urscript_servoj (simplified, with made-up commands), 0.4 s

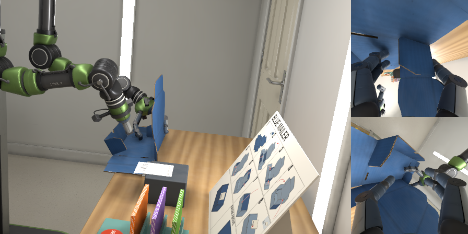R joints 2 -5 108 21 -82 -122, 453 -87 121, -7 80 -60, -62 43 65, 63, tips 0 -40 145, 12 40 147, -12 39 147. L joints -4 -10 91 36 -18 -170, 537 88 38, 39 -62 -68, 91 35 21, 83, tips 0 51 146, 12 -50 147, -12 -49 146. Torso joints 697. Base. Camera 722 -1307 503, -7 96 -27, 99 10 9
right: servoj([0.0422, -0.0929, 1.8835, 0.3609, -1.4371, -2.1208])
right: rq_move(128)
right: set_thumb([0.000, -0.040, 0.145])
right: set_index([0.012, 0.040, 0.147])
right: set_middle([-0.012, 0.039, 0.147])
left: servoj([-0.0689, -0.1740, 1.5965, 0.6310, -0.3153, -2.9646])
left: rq_move(87)
left: set_thumb([0.000, 0.051, 0.146])
left: set_index([0.012, -0.050, 0.147])
left: set_middle([-0.012, -0.049, 0.146])
set_torso([0.697])
set_base([0.000, 0.000, 0.0000])

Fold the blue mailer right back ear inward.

right: servoj([0.1451, 0.0224, 1.7030, 0.4281, -1.1537, -2.4144])
right: rq_move(127)
right: set_middle([-0.012, 0.040, 0.147])
left: servoj([-0.0858, -0.1765, 1.5825, 0.6382, -0.2763, -3.0086])
left: rq_move(91)
left: set_thumb([0.000, 0.050, 0.146])
left: set_index([0.012, -0.048, 0.148])
